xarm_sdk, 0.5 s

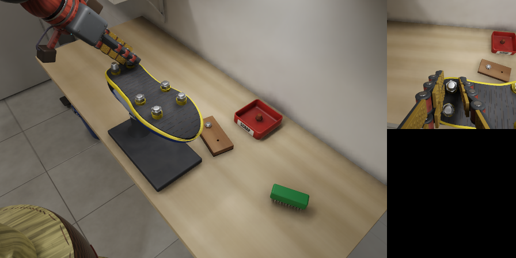R 464 146 245, 58 13 -81, 22 -97 1, 25. Camera 255 -395 632, 39 54 -75, 81 -59 -1
arm.set_servo_cartesian([463.7, 145.8, 244.6, 179.6, -36.2, 13.2])
arm.set_gripper_position(162)

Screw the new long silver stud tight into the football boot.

arm.set_servo_cartesian([463.6, 149.0, 245.5, 179.9, -36.1, -18.0])
arm.set_gripper_position(77)
